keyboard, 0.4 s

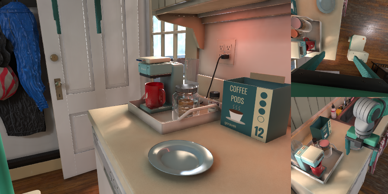R -224 -35 744, 0 100 0, -91 0 -41, 120. Camera 318, -1 27 96, 100 3 0

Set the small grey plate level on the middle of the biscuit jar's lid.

> d14 f25 s28 i1 l2 x80
